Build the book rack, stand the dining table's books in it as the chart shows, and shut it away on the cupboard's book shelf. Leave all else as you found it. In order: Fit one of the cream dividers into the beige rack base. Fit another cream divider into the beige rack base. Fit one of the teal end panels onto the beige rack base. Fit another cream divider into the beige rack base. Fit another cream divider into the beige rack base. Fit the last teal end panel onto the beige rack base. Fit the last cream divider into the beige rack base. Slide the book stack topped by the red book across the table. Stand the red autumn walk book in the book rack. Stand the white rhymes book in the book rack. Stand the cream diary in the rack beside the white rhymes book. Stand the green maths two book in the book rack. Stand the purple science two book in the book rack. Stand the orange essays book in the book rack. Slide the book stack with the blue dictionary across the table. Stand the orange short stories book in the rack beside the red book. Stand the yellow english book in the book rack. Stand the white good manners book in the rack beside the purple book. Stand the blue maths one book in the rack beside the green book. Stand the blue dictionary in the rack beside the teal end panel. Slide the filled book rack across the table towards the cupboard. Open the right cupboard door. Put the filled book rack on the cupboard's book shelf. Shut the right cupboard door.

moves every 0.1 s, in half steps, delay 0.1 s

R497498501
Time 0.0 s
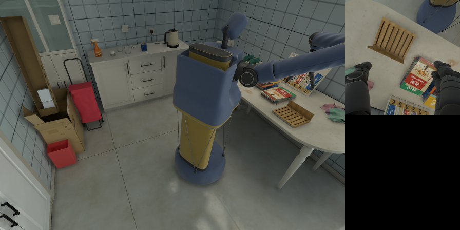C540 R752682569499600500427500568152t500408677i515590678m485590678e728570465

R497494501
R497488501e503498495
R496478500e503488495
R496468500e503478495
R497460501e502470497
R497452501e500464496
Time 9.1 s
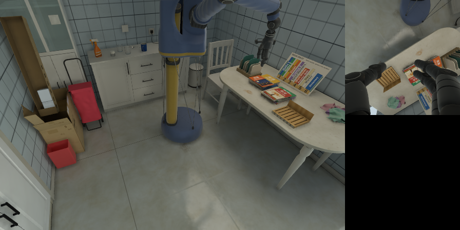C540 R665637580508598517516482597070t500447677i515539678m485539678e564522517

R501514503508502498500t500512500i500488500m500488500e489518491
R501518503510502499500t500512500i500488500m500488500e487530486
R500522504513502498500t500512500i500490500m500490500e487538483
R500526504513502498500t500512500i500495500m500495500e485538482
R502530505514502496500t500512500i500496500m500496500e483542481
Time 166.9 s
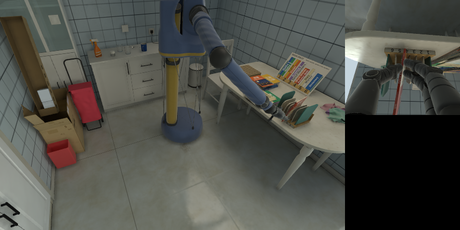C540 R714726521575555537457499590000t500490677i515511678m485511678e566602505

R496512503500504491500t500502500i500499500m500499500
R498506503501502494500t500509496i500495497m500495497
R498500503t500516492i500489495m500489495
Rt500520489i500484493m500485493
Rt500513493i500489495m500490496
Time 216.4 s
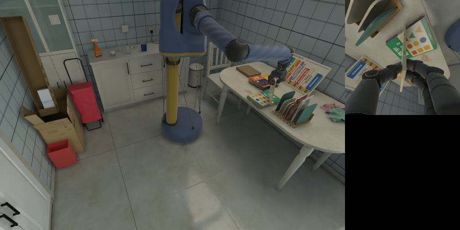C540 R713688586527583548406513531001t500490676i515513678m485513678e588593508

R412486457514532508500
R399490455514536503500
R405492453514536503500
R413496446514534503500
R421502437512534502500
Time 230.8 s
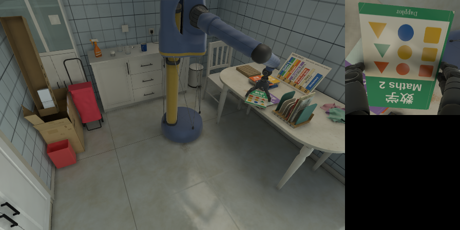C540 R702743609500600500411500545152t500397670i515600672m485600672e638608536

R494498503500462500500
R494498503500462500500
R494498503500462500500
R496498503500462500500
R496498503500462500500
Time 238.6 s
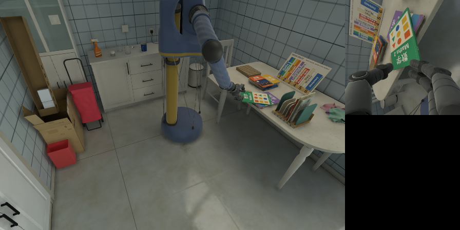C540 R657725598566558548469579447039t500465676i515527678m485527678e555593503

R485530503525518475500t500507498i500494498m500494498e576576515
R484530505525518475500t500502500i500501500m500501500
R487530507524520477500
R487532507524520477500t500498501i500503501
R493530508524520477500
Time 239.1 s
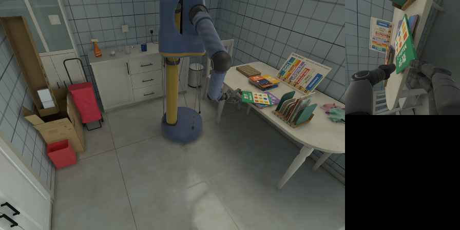C540 R654734598583531546480594473034t500471676i515527678m485527678e572612508

R501530510524518477500
R519532515523518476500
R535536520522518478500
R547526522515514486500e510594547
R552514522509510492500e492560530
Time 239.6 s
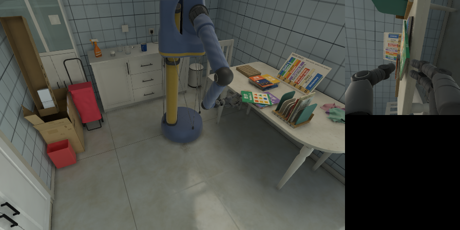C540 R657742600593505537496600496036t500470676i515528678m485529678e583642520

R549504519e487532515
R546500519e491518508
R531498510e490508501
Re496502500
R499496502
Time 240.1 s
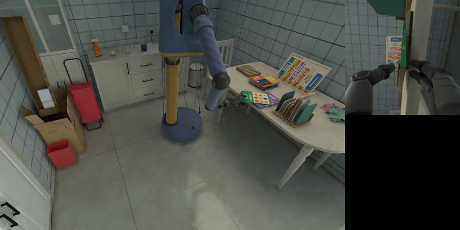C540 R669744605594500533500600500036t500470676i515528678m485529678e581651524

R499496502500500500500t500503500i500497500m500497500
Rt500505500i500495500m500495500
Ri500495500
Rt500505500i500495500m500495500
Rt500505500i500495500m500496500
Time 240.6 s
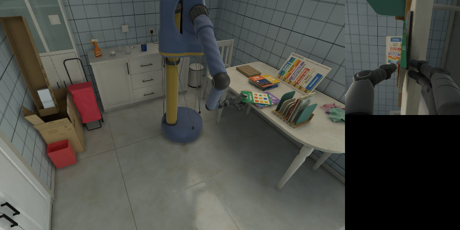C540 R670744605594500533500600500028t500474676i515524678m485525678e581650524

Rt500504500i500495500m500496500
Rt500504500i500495500m500495500
Rt500504500i500495500
Rt500504500i500495500m500495500
Rt500504500i500495500m500495500
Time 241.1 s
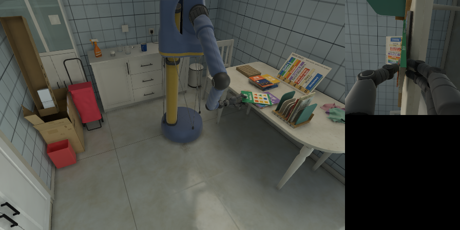C540 R670744605594500533500600500014t500481676i515517678m485518678e581650524

Rt500504500i500495500m500495500
Rt500499500i500499500m500495500
Rt500501500i500498500m500499500
Rt500508497i500493497m500495498
Rt500517493i500487494m500489495
Rt500522489i500482492m500484492
hold
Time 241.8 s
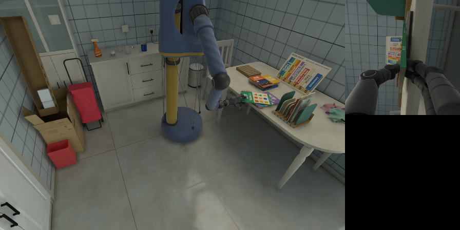C540 R670744605594500533500600500004t500486676i515513678m485513678e581650524

Rm500484493
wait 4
R496498500
hold
hold
hold
R503466499503500515500e475452467
R507432499507500529500e458400440
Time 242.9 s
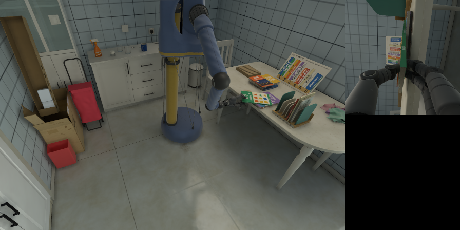C540 R670744605594501533499600500004t500486676i515512678m485512677e580650524

R513410498510500535500
R516412500509498537500
R523414497509498537500
R525416496509498537500
R531416494511500538500
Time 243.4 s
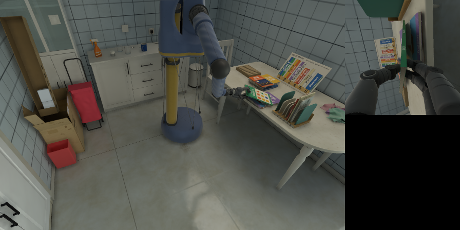C540 R673727604591526534470595507004t500486676i515512678m485513677e571621510

R536418493511498538500
R542422491509498537500
R545424489509498537500
R550430489509500537500
R555432488508500539500
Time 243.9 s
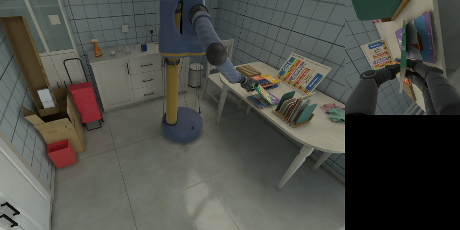C540 R684707602576554537438577514004t500486676i515512678m485513677e560597504

R560436488508500539500
R563440485508500539500
R565446486511500538500
R568452485511500538500e577500509
R572454486508500539500e592502513
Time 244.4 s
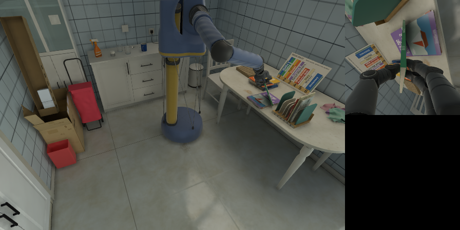C540 R699694598554573543416551520004t500486676i515512678m485513677e566592504

R578454484507500541500
R580456485508500539500
R571462485509502537500
R537464479510508531500
R492470473511516522500
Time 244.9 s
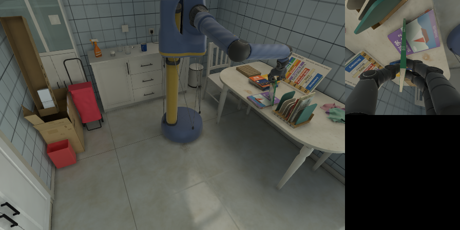C540 R717686593528583548404518523004t500486676i515512678m485513678e592593509

R442478460511524513500
R409484458512530507500
R398488454511534504500
R399490455511534504500
R404492450513534505500
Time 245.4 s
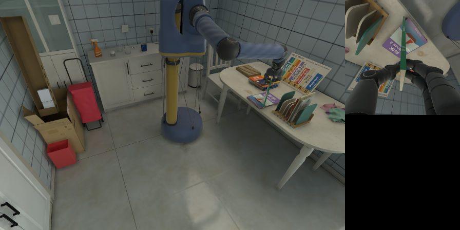C540 R699682582531581549412506547004t500486676i515512678m485513678e575589505

R409496442514534503500
R418498429511532501500
R430500417508530498500
R442504408508530498500e401470508
R449506403508528498500e413476511
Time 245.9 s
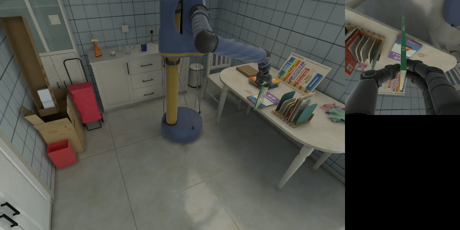C540 R679683564544578545430499571004t500486676i515512678m485513678e542579503

R454506403506528497500e423478514
R457508405506530497500e432480515
R476504420506528497500
R497498436506524494500
R504500456503518495500
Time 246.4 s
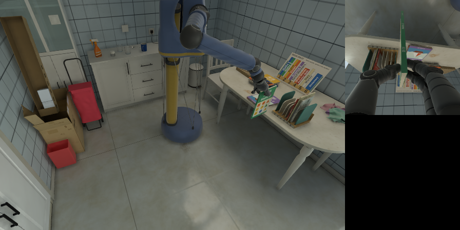C540 R671685539556575537450495586004t500486676i515512678m485513678e523574506

R503500470503514495500
R502496485502508497500
R499494493
hold
hold
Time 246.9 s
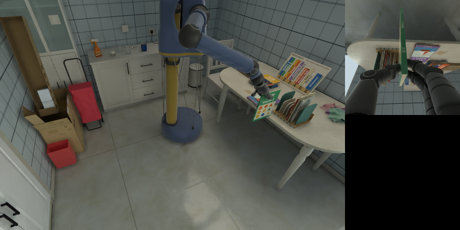C540 R672686533560573533457494590004t500486676i515512678m485513678e521573506

hold
Rt500520491m500482492
hold
R500494504
hold
hold
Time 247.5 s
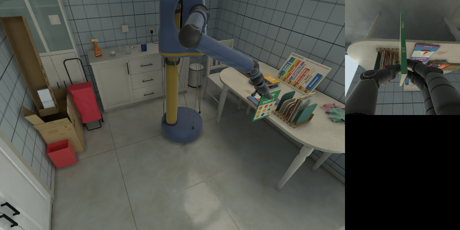C540 R672686533560573533457494590004t500486676i515512678m485513678e521573506

hold
R503500506507500483500
R509506512514498471500
R513508514515498469500
R520506514513498473500
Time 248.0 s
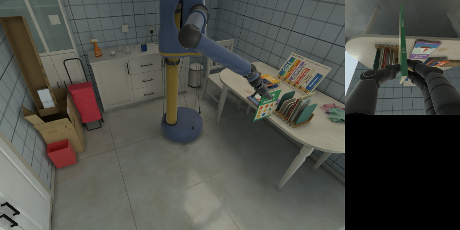C540 R674687534566566537456494590004t500486676i515512678m485513678e520574506

R531502515510498483500
R541498516505496491500
R549494519
R551494520499498497500
R553492521497496501500
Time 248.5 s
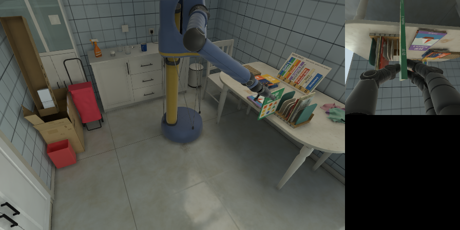C540 R683688538572554543453493588004t500486676i515511677m485513678e528577505

R556490523496496507500
R563488526494496510500
R565486527494496510500
R565486527493496512500i500485494
R565492527493496512500
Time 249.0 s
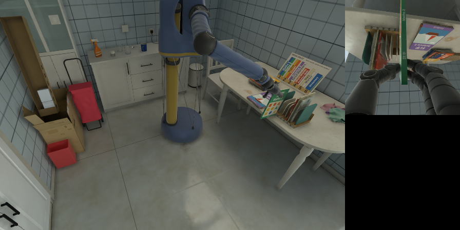C540 R699686544567560543450493586004t500486676i515512677m485513678e543582503

R567498531493496512500
R566504530494496515500
R551510524495498513500
R536514518495498509500t500520490i500483493m500484493
R522516515497498505500
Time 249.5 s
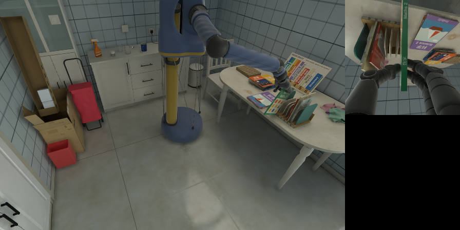C540 R715683550558569542448493585004t500486676i515512678m485513678e561586503

R515516513497498505500
R510518510497500505500
hold
R497518505
hold
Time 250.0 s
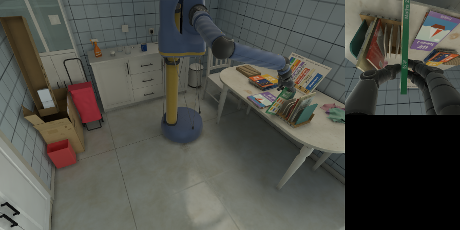C540 R720683552556572541447493584004t500487675i515512678m485513678e567588504

hold
hold
R497498505
R499480506500500500500
R503464506
R503452506500500496500
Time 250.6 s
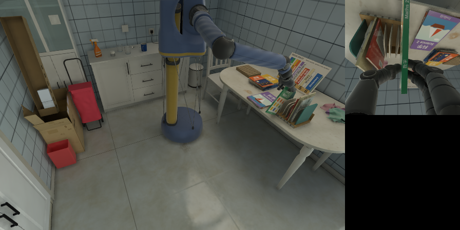C540 R721682553556572541447492584004t500487675i515513678m485513678e567588504

R499458506503502490500
R495472504506502485500
R492486502509502480500
R492494502509500475500
R490500501509500475500
